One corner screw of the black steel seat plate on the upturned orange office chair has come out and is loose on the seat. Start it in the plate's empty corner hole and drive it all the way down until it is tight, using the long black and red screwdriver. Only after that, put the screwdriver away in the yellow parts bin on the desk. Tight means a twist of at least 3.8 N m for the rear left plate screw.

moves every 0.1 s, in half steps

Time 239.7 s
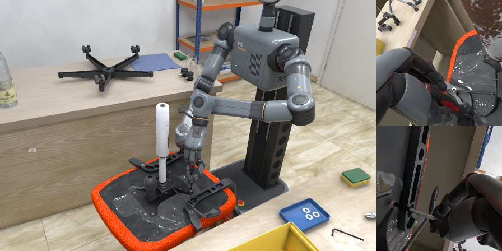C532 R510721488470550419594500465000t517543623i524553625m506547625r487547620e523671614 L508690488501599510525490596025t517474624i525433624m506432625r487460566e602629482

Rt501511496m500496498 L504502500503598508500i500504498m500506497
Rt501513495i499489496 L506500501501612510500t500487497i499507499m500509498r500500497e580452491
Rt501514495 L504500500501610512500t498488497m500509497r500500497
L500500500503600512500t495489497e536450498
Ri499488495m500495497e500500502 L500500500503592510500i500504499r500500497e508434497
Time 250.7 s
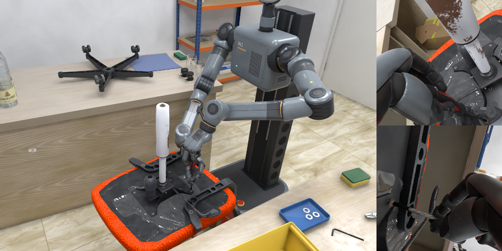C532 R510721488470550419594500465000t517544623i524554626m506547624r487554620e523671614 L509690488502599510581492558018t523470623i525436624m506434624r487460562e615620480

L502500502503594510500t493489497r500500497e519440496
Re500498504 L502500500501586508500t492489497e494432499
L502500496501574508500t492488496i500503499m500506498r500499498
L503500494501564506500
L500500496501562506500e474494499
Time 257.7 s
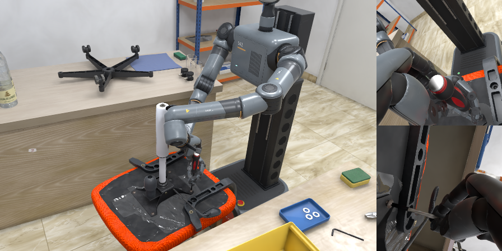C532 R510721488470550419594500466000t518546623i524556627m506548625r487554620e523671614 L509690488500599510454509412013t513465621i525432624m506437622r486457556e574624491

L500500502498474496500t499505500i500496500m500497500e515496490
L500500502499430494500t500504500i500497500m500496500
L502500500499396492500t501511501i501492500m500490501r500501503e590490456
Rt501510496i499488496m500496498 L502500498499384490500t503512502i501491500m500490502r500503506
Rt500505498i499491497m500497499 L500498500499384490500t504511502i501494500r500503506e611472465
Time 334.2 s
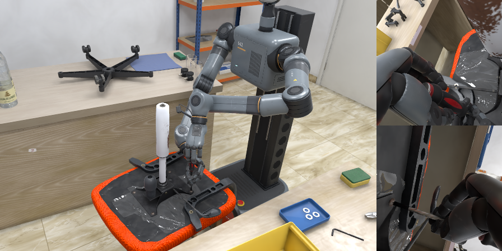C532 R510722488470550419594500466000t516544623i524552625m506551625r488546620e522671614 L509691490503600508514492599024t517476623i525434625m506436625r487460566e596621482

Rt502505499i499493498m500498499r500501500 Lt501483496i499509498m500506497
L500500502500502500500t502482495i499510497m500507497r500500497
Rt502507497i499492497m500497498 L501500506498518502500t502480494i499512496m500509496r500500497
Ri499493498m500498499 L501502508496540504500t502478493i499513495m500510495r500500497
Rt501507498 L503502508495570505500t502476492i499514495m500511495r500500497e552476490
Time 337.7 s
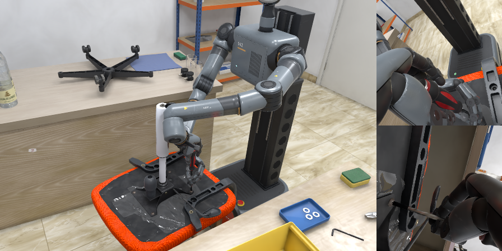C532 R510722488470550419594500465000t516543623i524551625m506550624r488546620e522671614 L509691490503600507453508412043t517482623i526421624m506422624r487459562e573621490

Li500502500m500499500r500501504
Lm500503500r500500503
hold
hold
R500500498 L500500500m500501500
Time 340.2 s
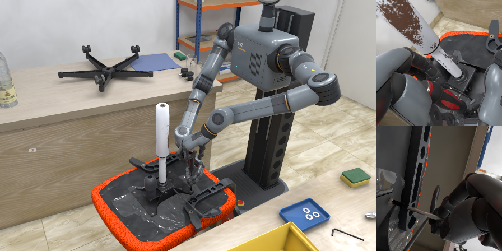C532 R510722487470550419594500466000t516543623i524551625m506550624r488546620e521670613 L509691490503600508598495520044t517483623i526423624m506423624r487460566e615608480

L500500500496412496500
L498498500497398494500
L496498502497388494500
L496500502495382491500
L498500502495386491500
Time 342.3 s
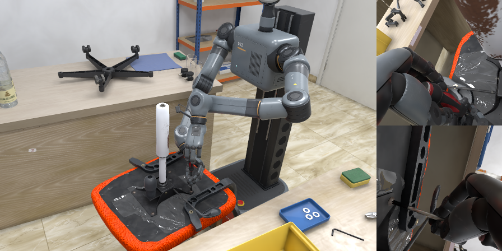C532 R510722487470550419594500466000t516543623i524551625m506550624r488546620e521670613 L508691491502600508514492599025t517476623i525434625m506434624r487460566e596627482

Lt500496499i500503499m500501499
Lt502482496i499510498m500505497r500500498
L500502500500502500500t502478494i499511497m500507496r500500497
L502500504498518500500t502478494i499511497m500509497
L505502509496538502500t502478493i499512496m500510496r500500497
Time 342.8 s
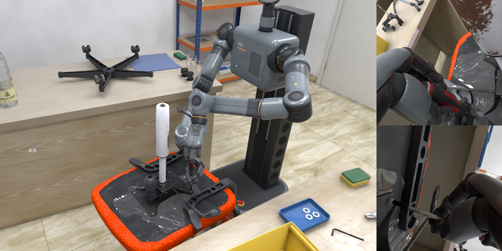C532 R510722487470550419594500466000t516543623i524551625m506550624r488546620e521670613 L508691491503600506523493597021t517473623i525435624m506435624r487460564e597626482

L507502509497568506500t502478493i499513496r500500497
L507502507497594506500t501474491i499515495m500510495e578462487
L507502505498608504500t500472490i499517495m500510496r500500497e578452491
L505504505500610502500t497470488i498519493m500509496e569452496
L504504502502604502500r500499497
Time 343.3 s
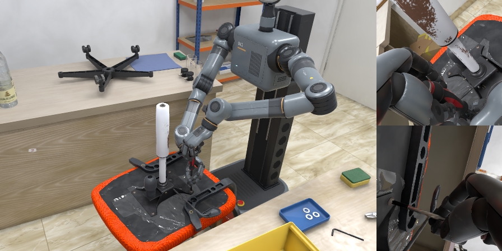C532 R510722487470550419594500466000t515543623i524550625m506550624r488546620e521670613 L510691493502600502590497544019t523472623i525433625m506439623r487460559e614617480

L502504502502594502500t495471489i498520493e524454501
L502504500502584502500r500499498
L500504496502574500500
L500504496502566500500t494471488r500499499
L500504498502564500500
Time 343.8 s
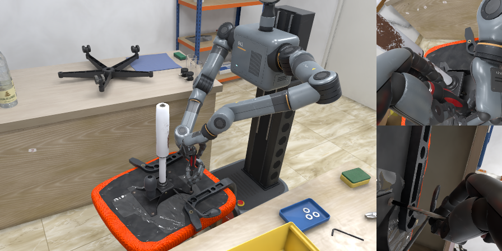C532 R510722487470550419594500466000t515543623i524550625m506550624r488546620e522669613 L510691492501600501597500476019t522472623i525433625m506439623r487458557e615607480

L502504500502566498500
L502504502502570498500t493471488r500499500
L502504502502572498500e456526499
L502502502502580498500
L500502502502598498500t492471488
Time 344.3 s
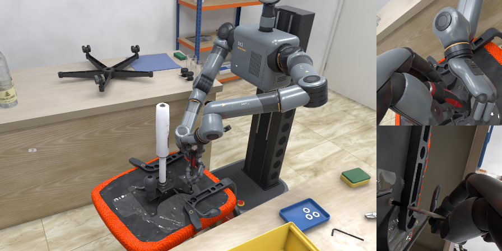C532 R510722487470550419594500465000t515543623i524550625m506550624r488546620e521670613 L510690493500600502561501421019t521472623i525433625m506438623r486457557e605611480

L500504500502612498500e408540515
L500504498502616498500
Rt502508497i499492497m500497499r500501500 L499502494504612498500
Rt501502500i500496499m500499500 L499502492504602498500e395522540
Rt501502499 L499502490504582498500
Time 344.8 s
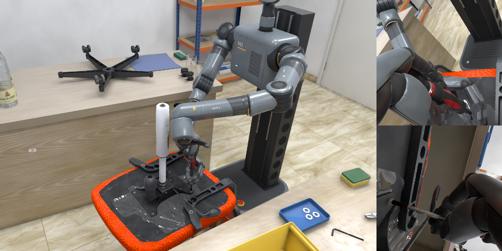C532 R510722487470550419594500465000t516542623i524551625m506550625r487546620e522669613 L509691491500600506469506405019t517471623i525433625m506437623r486457557e581619486

Rt501502499i500496499 L499502490502552496500
L499502492502526496500t498484495i499511497m500506498
L501502494t500499500i500501500m500501500
R500500502 L500500498498504500500t500501500i500499500m500499500
Lt500501500i500499500m500498500
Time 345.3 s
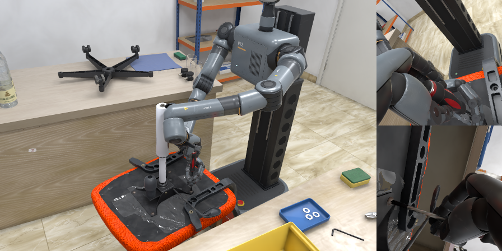C532 R510722487470550419594500466000t516542623i524552625m506550625r487546620e522669613 L509691490502600508453508412023t517473623i526431625m506436623r486457557e573621490

Ri500496499 Lt500501500i500499500m500497500
L500500500t500502500i500498500m500497500
Rt500502499 Lt500509500i501493500m500491501r500501503
Lt500510500i501491499m500487501r500502506
Rm500499500 Li501494500m500487501r500503507
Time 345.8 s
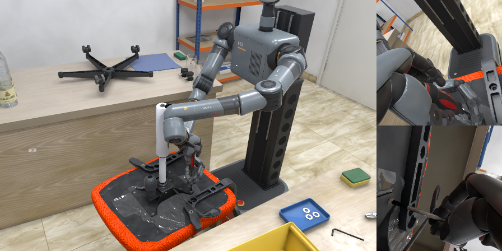C532 R510722487470550419594500465000t516541623i524551625m506550625r487546620e521669613 L509691490502600508453508412041t517482623i526423625m506424624r487459561e573621490

Li500499500r500501506
Rt501508497i500494498m500498499 Lt500501500i500501500m500500501r500500504
Rt502514495i499491496m500496498r500499500 Lm500503500
Rt503516494i499490495m500496497
Ri499490496
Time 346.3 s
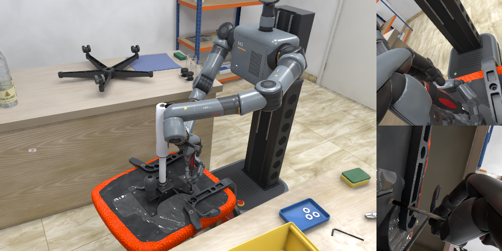C532 R509722487470550419594500466000t515543622i524550625m506550625r488546620e521669613 L509691490502600508453508412044t517484623i526423625m506422625r487459566e573621490

Rt503512496i500494497m500498498r500504500
Rt503513495i499490496m500496498r500500499
Rt502509498i499491497m500496499r500499500
Rt502506499i500496498m500498499r500503500 L500500500500482498500
Ri499493498m500497499r500501501 L500502502498442496500r500500501
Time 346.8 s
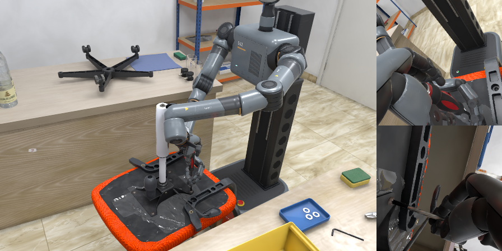C532 R509722487470550419594500466000t516543623i524552625m506551625r487548620e521669613 L509691490503600507463508408044t517484623i526423625m506423625r487459566e573621490

L500502500497406494500e575488460
Rr500501500 L502500498497388494500
Rr500499500 L502498500499384494500e607468462
L502498500499382494500
Rr500499500 L502500500498390496500
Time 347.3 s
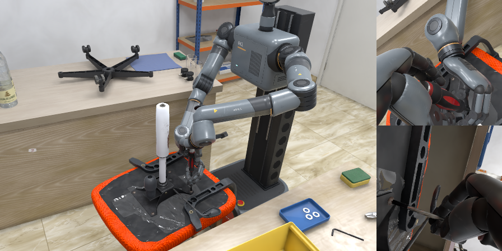C532 R510722487470550419594500466000t516543623i524552625m506551625r487548621e521669613 L509691490504600507561503421044t517484623i526423625m506423625r487459567e598615481

L502500502498406498500e569452492
Rr500499500 L500498502498420498500
L500498500498426496500
L500498502498434498500e524462503
L500498504498444498500
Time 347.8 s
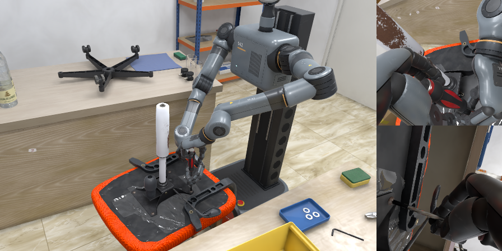C532 R510722487470550419594500466000t516543623i524552625m506551625r487547621e521670613 L509691490503600507598498479044t517484623i526423625m506423625r487459567e610603480

L502500504498446498500e520504500
L502502504498446498500e529534497
L500502504498434498500e531562496
Re500498500 L498500502498420496500e516570498
L500502500496408496500
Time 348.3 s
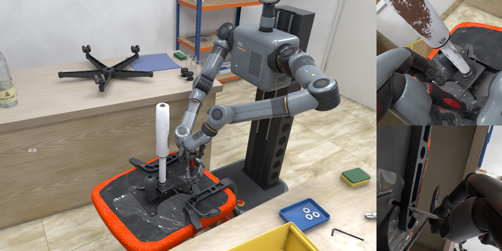C532 R510722487470550419594500466000t516543623i524552625m506551625r487547621e521670613 L509691490503600508591494541044t517484623i526423625m506423625r487459567e615613480

L498500500497396494500
L496500502497386494500
L496498502495382491500
L500498502495396491500e410536516
L500498504497442494500
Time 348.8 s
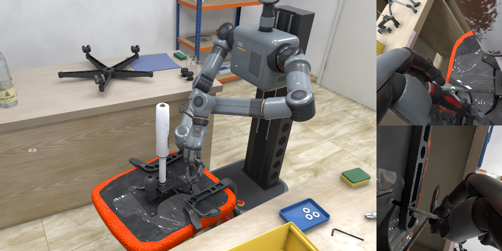C532 R509722487470550419594500466000t516543623i524552625m506551625r487547621e521670613 L508691490501600508518492598044t517484623i526423625m506423625r487459567e599625482

L502500502498480496500
hold
L500500500
Lt500497500i500504500m500504500
L498502504t500496500m500505500
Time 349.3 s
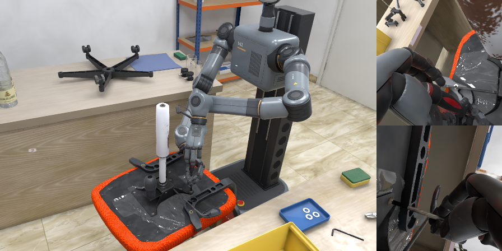C532 R510722487470550419594500466000t516543623i524552625m506551625r487547621e521670613 L508691490502600508514492599041t517482623i526425625m506425625r487459567e597625482

Lt500496500i500505500m500505500
L500500502t500497500i500505500m500505500
Lt500497500i500505500m500505500
Lt500497500i500505500m500505500
Lt500497500i500505500m500505500
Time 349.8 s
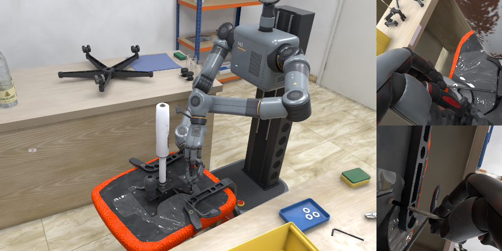C532 R510722487470550419594500466000t516543623i524552625m506551625r487547621e521670613 L508691490503600508514492599028t517478623i525432625m506432625r487459567e596626482

Lt500497500i500505500m500505500
Lt500497500i500505500m500505500
Lt500501500i500501500m500502500
Lt500491499i500504499m500503499r500500499
Lt502478494i499509497m500509496r500500497
Rt502508497 Lt503467488i499515494m500514493
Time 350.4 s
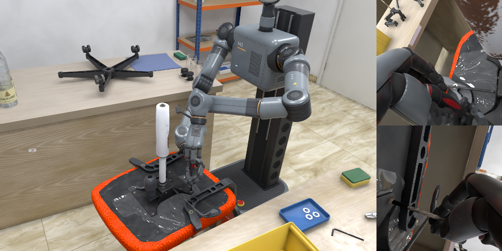C532 R510722487470550419594500466000t516543623i524552625m506551625r487547621e521670613 L508691490503600508514492599022t517475623i525436625m506436625r487459566e596626482

Ri499492497 Li499515494r500500497
Rm500497498 L502500502498506500500t504468488i499517494m500517492r500500497
L503500506496524502500r500500497
L503500508496546504500r500500497
Ri499492497 L505502509495576505500t503469488r500500497
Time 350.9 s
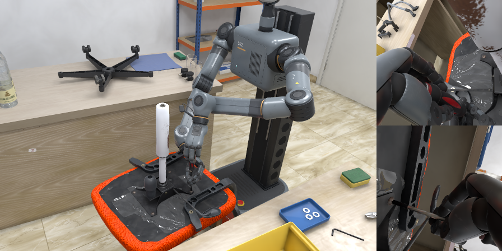C532 R510722487470550419594500466000t516543623i524551625m506551625r487547621e521670613 L509691492503600505531494595020t519474623i525436625m506437624r487459561e600624481

L505502507497600506500e576462489
Rt502509497 L505502505498610504500t498469488i498519493m500514493r500499497
Rt502505499i500497498m500499499r500504500 L504502504500610502500t493469488m500512494
Rt502511496i499490496m500496498r500499499 L502502504502600502500e538454498
Rt502507498i500496498m500498499r500503500 L502502500502590502500t491470488r500499499
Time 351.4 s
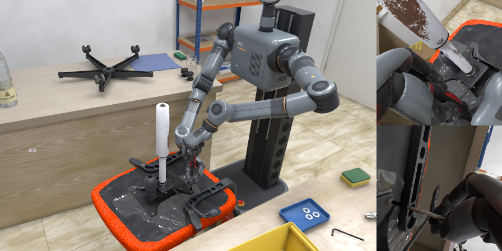C532 R510722487470550419594500466000t516543623i524552625m506551625r487548621e521670613 L509691493502600501592497539018t526473623i525435625m506440624r487458557e616614480

Rt502508497i500494497r500502500 L502502498502580500500
L500502498502572500500t490469488
Rt502509497m500497498 L500502498502566500500
Rt502509497i499493498 L500502500502562500500t489469488e470478500
Rt501502499i500497499m500499499r500501500 L500502502502542500500
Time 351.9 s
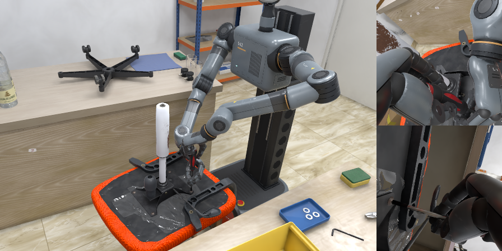C532 R510722487470550419594500466000t516544623i524553625m506551625r487550621e521670613 L509691492501600501595499468019t524473623i525435625m506439624r486457557e612606480

Rt501501499i500497499 L500502502502520500500t489469487
Rt501500499i500498499
Rt501502499
Ri500498499 L502502502t492470488
hold
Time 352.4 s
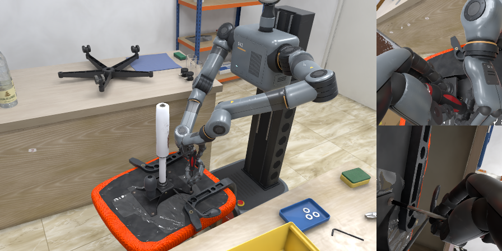C532 R510722487470550419594500466000t516543622i524553625m506551625r487551621e521670613 L509691493500600502592500461019t519473623i525435625m506438624r486457557e612605480

hold
hold
hold
Rt501502500 L500502500498532498500e486524498
Re504500500 L500504500498564498500e476552497
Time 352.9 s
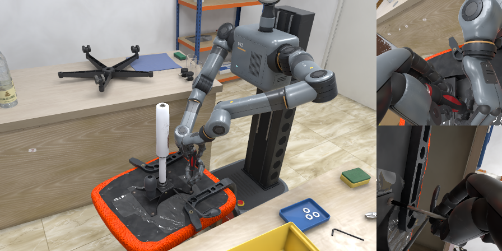C532 R510722487470550419594500466000t516543623i524553625m506551625r487551621e521670613 L509691493501600501589500454019t516473623i525435625m506438624r486457557e611607480

L500504500502580498500
Rt500502499 L502504498502594498500
L502504500502608498500
L500502500502616498500
Rt501501499 L498502498502614498500e390528531
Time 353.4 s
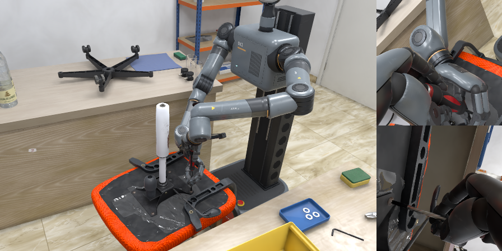C532 R510722487470550419594500466000t516543622i524553625m506552625r487551621e521670613 L509691493500600502521502402020t516473623i525436625m506437624r486457557e594620482

L499502494502606498500e397510536
Ri500498500 L499502494500590498500
L500500496498556498500t497470489
hold
hold
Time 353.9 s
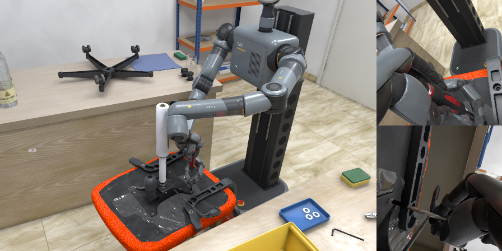C532 R509722488470550419594500466000t516542622i524552625m506551624r487551621e521670613 L509691492501600504460504409020t516473623i525436625m506438624r486457557e577622488

hold
L499500494500506498500
L497502492502510498500
L497502492504508498500t498469488
L499500492t498476492i499514495m500511495
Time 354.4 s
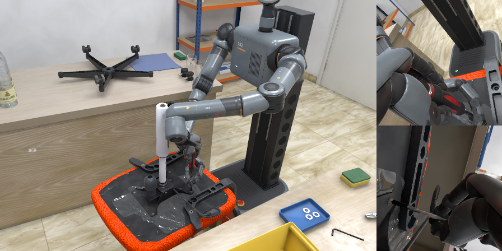C532 R510722487470550419594500466000t516542622i524552625m506551624r487551621e521670613 L509691491502600506457507410020t516473623i525436625m506437624r486457557e575623489

L501500494t499492498i500505499m500504499e492494503
L500500498500504500500t500501500i500499500m500499500
Lt499501500i500499500
Lt499502500i500499500m500497500
Lt499502500i500498500m500497500
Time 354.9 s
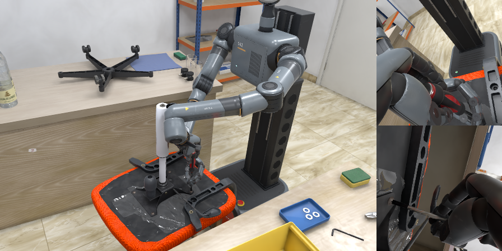C532 R510722487470550419594500466000t516542622i524552625m506551624r487551621e521670613 L509691490502600507456507411024t516476623i525433625m506436624r486457557e574622490

L500500500t500505500i500495500m500493500r500501502
Lt500509500i501490500m500488500r500501505
Lt501507500r500501505
Lr500501506
Lr500501505
